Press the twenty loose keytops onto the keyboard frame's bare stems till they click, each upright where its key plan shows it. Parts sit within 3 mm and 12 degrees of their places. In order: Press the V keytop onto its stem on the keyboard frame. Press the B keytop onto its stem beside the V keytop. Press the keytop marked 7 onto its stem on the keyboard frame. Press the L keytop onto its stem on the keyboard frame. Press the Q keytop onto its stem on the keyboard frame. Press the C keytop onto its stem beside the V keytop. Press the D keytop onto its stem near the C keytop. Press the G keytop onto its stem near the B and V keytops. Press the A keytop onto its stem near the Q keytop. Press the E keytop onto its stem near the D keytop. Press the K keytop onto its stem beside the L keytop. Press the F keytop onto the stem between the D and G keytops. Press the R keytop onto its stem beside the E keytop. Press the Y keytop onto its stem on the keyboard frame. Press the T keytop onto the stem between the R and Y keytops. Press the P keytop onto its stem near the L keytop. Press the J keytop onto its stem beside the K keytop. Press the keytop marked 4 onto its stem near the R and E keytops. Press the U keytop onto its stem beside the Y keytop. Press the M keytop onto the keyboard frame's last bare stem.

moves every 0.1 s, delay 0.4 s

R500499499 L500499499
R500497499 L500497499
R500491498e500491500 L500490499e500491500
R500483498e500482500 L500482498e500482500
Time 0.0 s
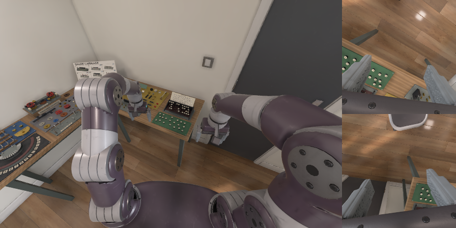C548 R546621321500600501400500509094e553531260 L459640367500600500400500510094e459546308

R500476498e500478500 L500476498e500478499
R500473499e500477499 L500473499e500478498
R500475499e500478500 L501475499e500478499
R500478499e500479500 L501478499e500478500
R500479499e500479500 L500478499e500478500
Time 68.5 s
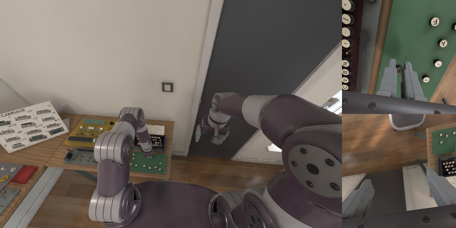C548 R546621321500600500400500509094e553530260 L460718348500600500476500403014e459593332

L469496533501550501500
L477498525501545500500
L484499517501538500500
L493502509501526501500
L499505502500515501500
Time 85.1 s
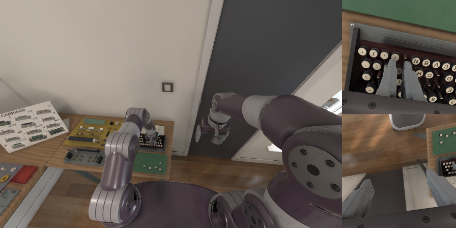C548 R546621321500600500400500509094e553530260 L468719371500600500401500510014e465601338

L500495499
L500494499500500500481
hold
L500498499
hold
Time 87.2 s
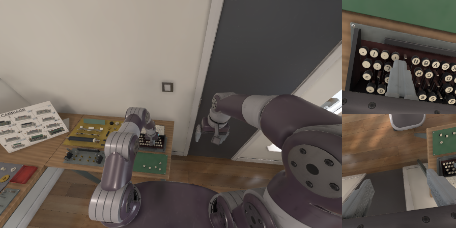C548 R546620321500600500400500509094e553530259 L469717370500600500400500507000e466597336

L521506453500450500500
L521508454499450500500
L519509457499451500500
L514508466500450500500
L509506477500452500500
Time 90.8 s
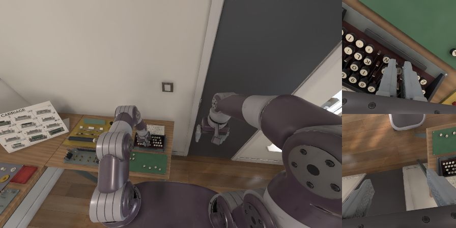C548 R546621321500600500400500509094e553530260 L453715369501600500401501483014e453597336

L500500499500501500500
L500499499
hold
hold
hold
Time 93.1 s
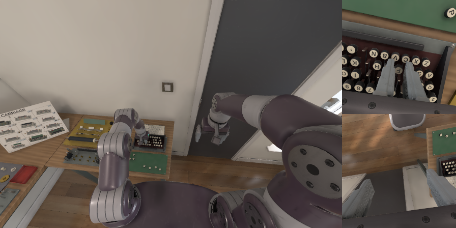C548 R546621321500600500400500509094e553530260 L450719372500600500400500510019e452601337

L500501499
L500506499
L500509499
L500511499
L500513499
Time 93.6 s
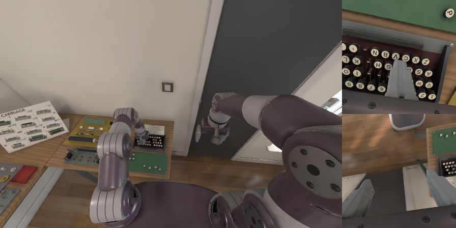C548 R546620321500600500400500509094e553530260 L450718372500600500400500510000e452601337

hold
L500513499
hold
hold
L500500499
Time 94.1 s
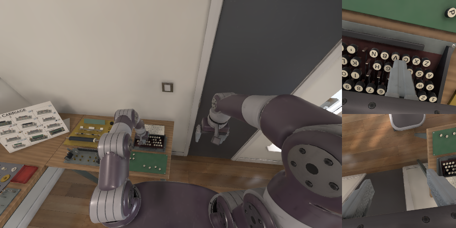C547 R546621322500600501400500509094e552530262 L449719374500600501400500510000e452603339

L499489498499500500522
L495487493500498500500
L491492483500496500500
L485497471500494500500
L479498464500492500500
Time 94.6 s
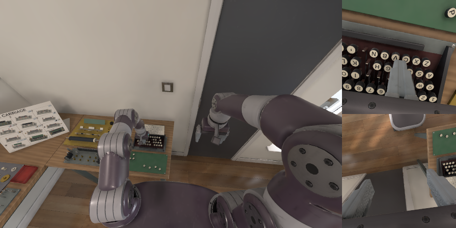C548 R546620321500600500400500509094e553530260 L450719373500600500400500510000e452601337

L474501459500491500500
L472503455500492500500
L471505453500492500500
L472506453499491500500
L475507456499491500500
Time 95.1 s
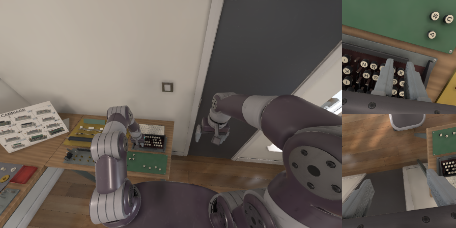C548 R546620321500600500400500509094e553530260 L441716360500600500400500499022e444594333

L477507461500491501500
Re500500501 L483506470500492501500e482506482
Re500500502 L489505479500492500500e489506484
L495507488500493500500
L500510495500495500500
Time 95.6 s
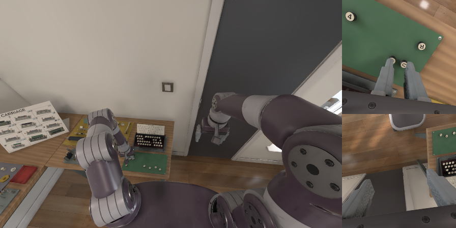C548 R546620321500600500400500509094e553530260 L426720335500600500402500482022e429594324

L501507498
hold
hold
hold
L501503499
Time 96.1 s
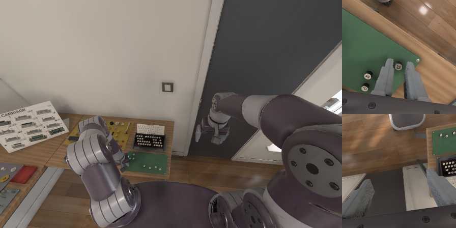C548 R546621321500600500400500509094e553530260 L422724328500600500405500470022e426598319

L501506499
L501504500
L500501500500500500488
hold
hold
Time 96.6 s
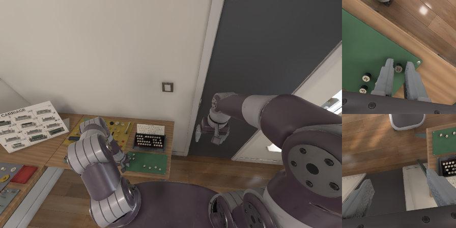C548 R546621321500600500400500509094e553530260 L422726328500600500405500470022e426600319

hold
L501498499500500500496
L501491499500502500500
Re500500499 L501484501500503500500e500484502
Re500500499 L505485507500505500500e503486509
Re500500499 L510490516500508500500e507492516
Re500500499 L516492528500508500500e513494525
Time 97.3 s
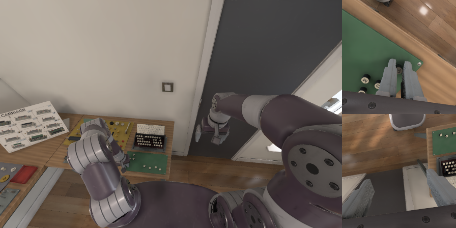C548 R546621321500600500400500509094e553530260 L422726328500600500404500471014e426599319

L521491539500508500500e522494524
L525490545500508500500
L527488550501508500500
L529489551501508500500
L530491551500509499500
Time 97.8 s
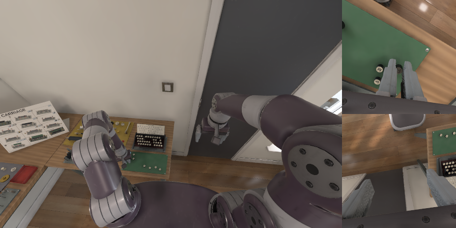C548 R546621321500600500400500509094e553530260 L427719337500600500402500482014e432593329

L527493547500509499500
L523495542501508499500
L518496532501507499500
L513498521501506500500
L506502510501504500500
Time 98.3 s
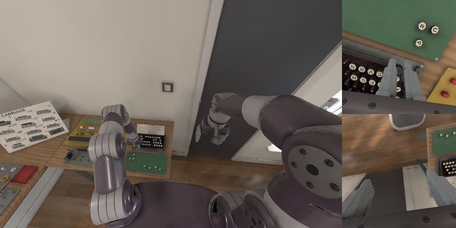C548 R546621321500600500400500509094e553530260 L442714365500600499400500499014e448595336

L502505502501502500500
L500504499
hold
hold
hold
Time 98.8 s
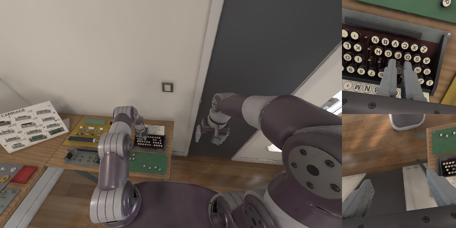C548 R546621321500600500400500509094e553530260 L449714377500600500400500510014e452600338

L500500499
L500501500
L500502500
L500502499
L500502499
L500502499
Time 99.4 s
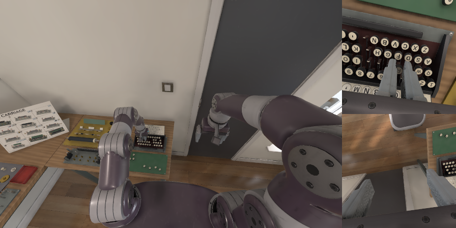C548 R546621321500600500400500509094e553530260 L449716378500600500400500510014e452601338

L500501499
hold
hold
L501500499500501500510
L501500499500501500505
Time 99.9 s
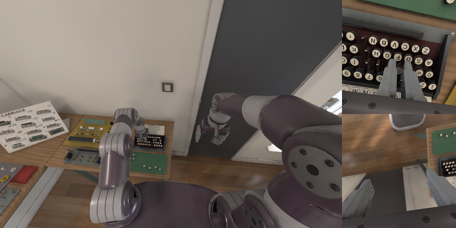C548 R546621321500600500400500509094e553530260 L449717378500600500400500510014e452603339

L500500499
hold
hold
hold
L500498499
L500495499
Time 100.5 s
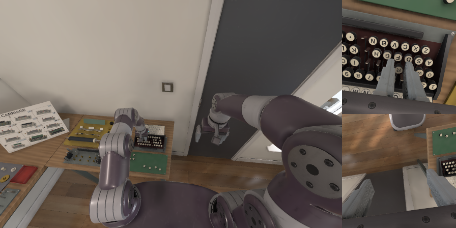C548 R546621321500600500400500509094e553530260 L449717378500600500401500511019e452603339

L500494499500500500481
hold
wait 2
L500501499
L500505499
L500509499
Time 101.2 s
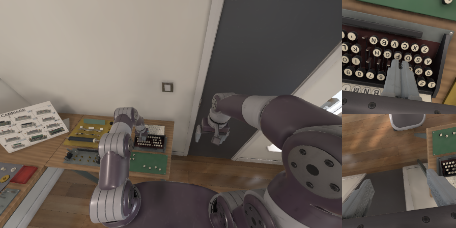C548 R546621321500600500400500509094e553530260 L449716377500600500401500511000e452601338

L501511499
L501514499
hold
L500513499
hold
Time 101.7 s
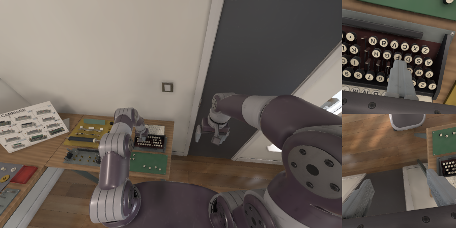C547 R546621321500600501400500509094e552530261 L449717378500600500401500511000e452603340

hold
L500500499
L501489498499500499522
L505487491500505499500
L509492480500511500500
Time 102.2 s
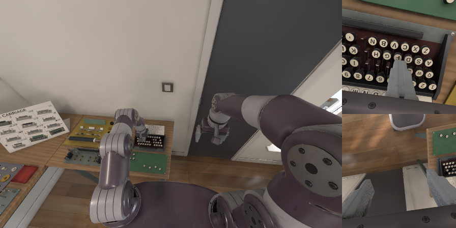C547 R546621321500600501400500509094e552531262 L448717379500600501401500511000e452604340

L515498468500517500500
L520500459500522500500
L524503451500524500500
L526505447500524500500
L527507445500524500500
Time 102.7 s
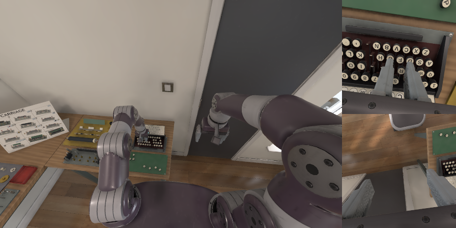C548 R546621321500600500400500509094e553530259 L452714371500600500402500522022e454596336

Re500501500 L526509445499524500500e525501497
L524510449499523500500e525505498
L521509455500523500500e525509495
L516507465500524500500
L511506476500523499500
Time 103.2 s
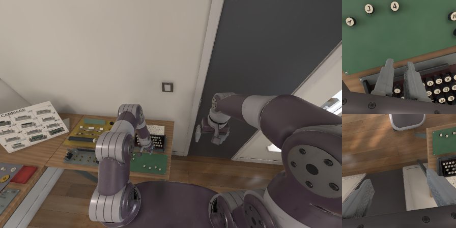C548 R546621321500600500400500509094e553531260 L465717344500600500422500563022e466592333

L506508487499518499500
L501510496500513500500
L499506499500507500500
L500501499
hold
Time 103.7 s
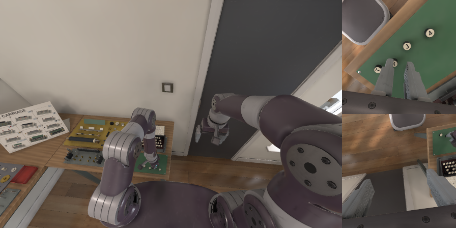C548 R546621321500600500400500509094e552531261 L474723325500600500457500590022e475597331

hold
L500503499
L500506499
L499505499
L499502499500500500488
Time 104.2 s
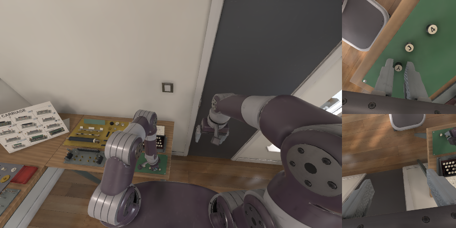C548 R546621321500600500400500509094e553531260 L475725325500600500465500594022e476599331

hold
hold
hold
L500498499
L500491499500496500496
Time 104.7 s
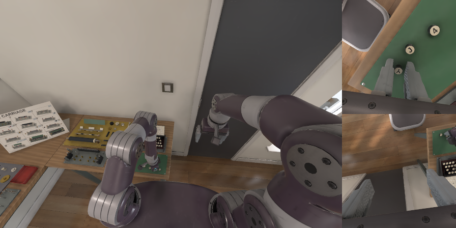C548 R546621321500600500400500509094e553531260 L474727325500600500465500594014e476601331

L500484501500491500505
L497486508500485500500
L494491516500480500500
L491492529500478500500
L488490539500477500500
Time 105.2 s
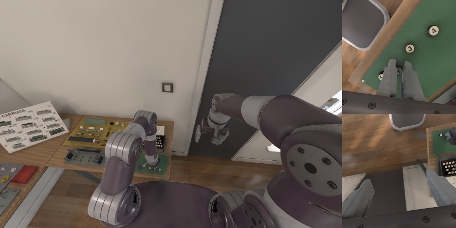C548 R546621321500600500400500509094e553531260 L474724325500600500459500591014e476597331

L485489547500477500500
L484489552500478500500
L483490553501478500500
L483492552501478500500
L484493548501477500500
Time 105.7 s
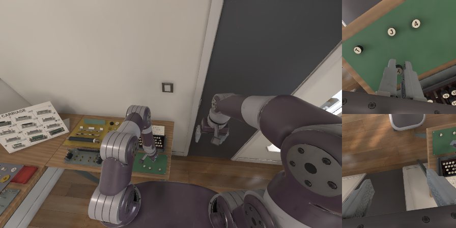C548 R546621321500600500400500509094e553531260 L469718343500600500425500566014e467592334

L486495542501478501500
L490496532501480501500
L494498522500483500500
L497502511500489500500
L499505502501494500500
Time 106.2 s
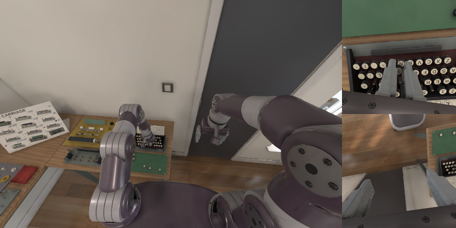C548 R546621321500600500400500509094e553531260 L460715370500600500404500529014e460596338

L500504499
hold
hold
L501499499500500500500
hold
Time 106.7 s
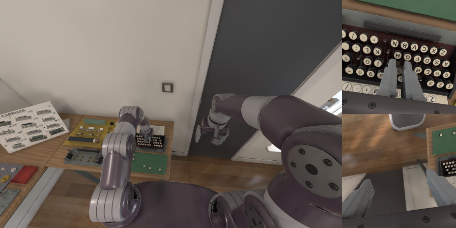C548 R546621321500600500400500509094e553531260 L458716376500600500400500510014e458600339

L500500498
L500501498
L500502499
L500502499
L500503499
L501503499
hold
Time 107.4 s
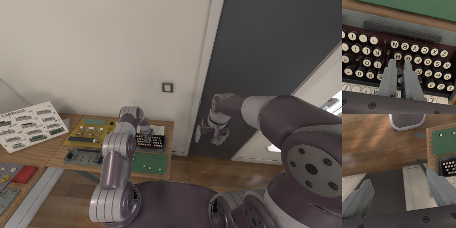C548 R546621321500600500400500509094e553531260 L458717376500600500400500510014e458601339

hold
L500499499
hold
L500499499500500500510
L500499499500500500505
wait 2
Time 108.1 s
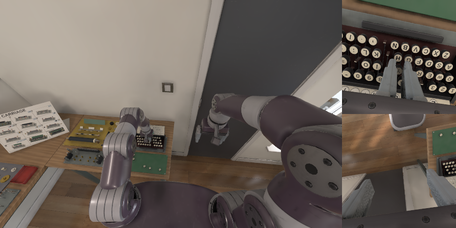C548 R546621321500600500400500509094e553531260 L458718376500600500400500510014e458602339

hold
L500496499
L500493499500500500481
hold
hold
L501503499
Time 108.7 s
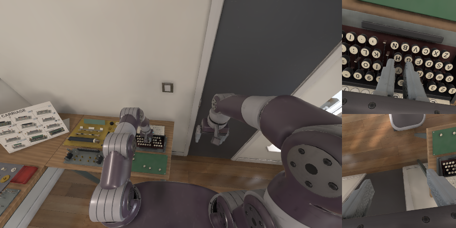C548 R546621321500600500400500509094e553531260 L458718376500600500400500510019e458602339

L501507499
L500510499
L500513499
L500514499
hold
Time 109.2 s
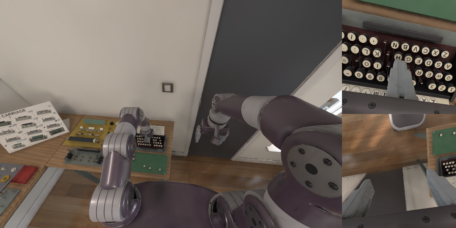C548 R546621321500600500400500509094e553531260 L458718377500600500400500510000e458602339

hold
L500500499
L500489498499502500522
L503487493500511500500
L507492484500523500500
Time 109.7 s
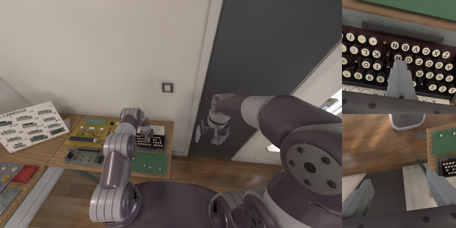C547 R546621321500600501400500509094e552531262 L458718378500600501400500510000e458603341

L512498473500537500500
L515500466500546500500
L518502461500550500500
L521503456500551500500
L522505452500551500500
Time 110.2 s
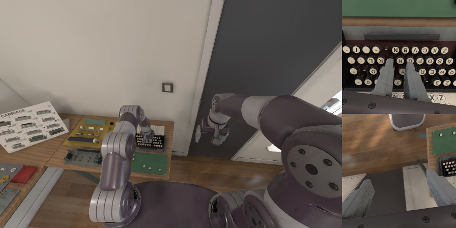C548 R546621321500600500400500509094e553531260 L461715370500600500410500543022e460596338

L522506450500550500500
L522507451499550500500
Re500501500 L521508454499550500500e526505495
L519508457500550500500
L516508463500551500500
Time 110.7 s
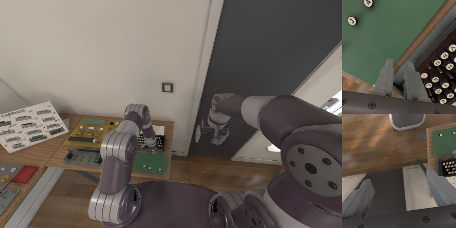C548 R546621321500600500400500509094e553531260 L473718346500600501485499599022e470592333

L512506473500551499500
L508505481500549499500
L503507490499539500500
L500509497499527500500
L499506499500514500500
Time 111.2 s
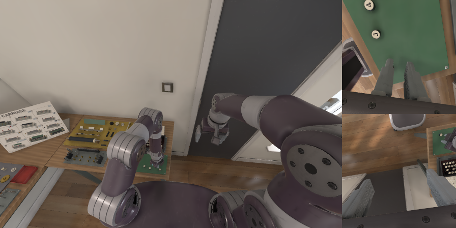C548 R546621321500600500400500509094e552531260 L482722325500600501574500567022e484595329

hold
L500500499
L500499499500500500500
L500499499
L500500499
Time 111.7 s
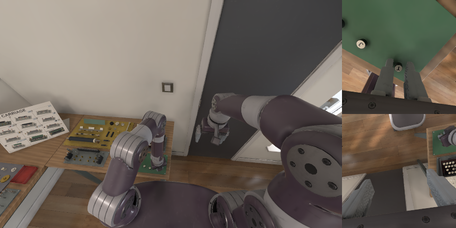C548 R546621321500600500400500509094e552531260 L483725322500600500596500529022e486599328

L500503499
L499505499
L499504499
L500502500500500499488
hold
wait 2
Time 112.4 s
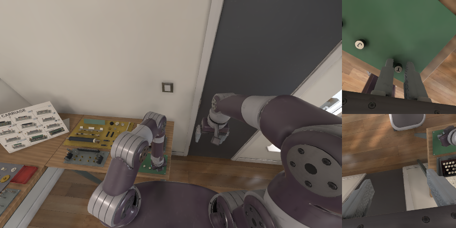C548 R546621321500600500400500509094e552531260 L483727322500600500596500529022e486601329

L500498499501498500496
L500491499501491500505
L499484500500481500500
L496487506499468500500
L492492514500458500500
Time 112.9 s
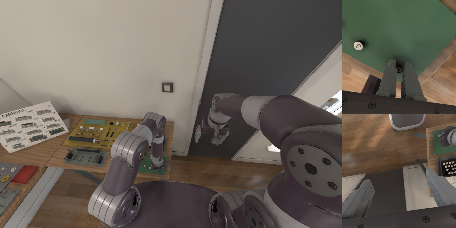C548 R546621321500600500400500509094e552531260 L483727323500600500596500529014e485601329

L486493523500453501500
L482492532500451501500
L478491539500451500500
L476490544500452500500
L474490546500452500500
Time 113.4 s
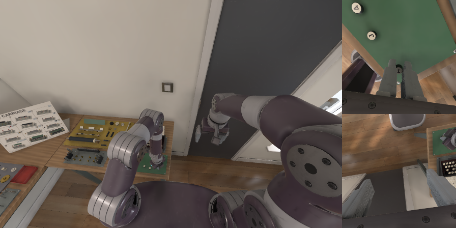C548 R546621321500600500400500509094e552531261 L481721327500600500566500575014e480594331

L474491548501452500500
L473493547500452501500
L474494545500452501500
L477495540501452501500
L481496535501453500500
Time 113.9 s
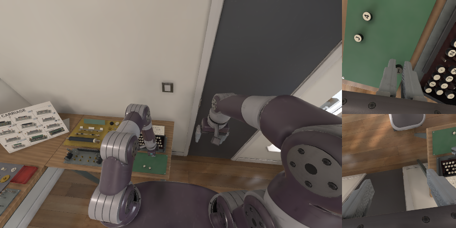C548 R546621321500600501400500509094e553531260 L468716351501600500478501597014e464592336

L486497526501457500500
L490498517500464500500
L495502508500475500500
L499506502501486501500
L501504499501494501500
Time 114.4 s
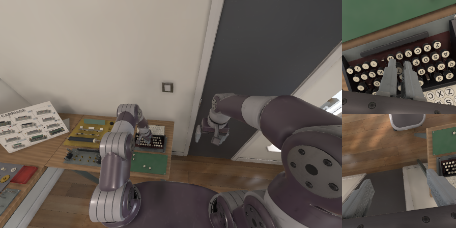C548 R546621321500600500400500509094e553531260 L456714373501600500409501542014e456597339

L501501498
hold
hold
L500501499
L500504500
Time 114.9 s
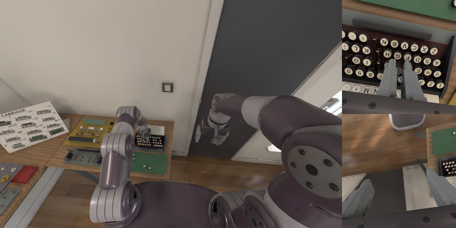C548 R546621321500600500400500509094e553531260 L454716377500600500400500510014e455600339

L501504500
L501503499
hold
L500500499
hold
hold
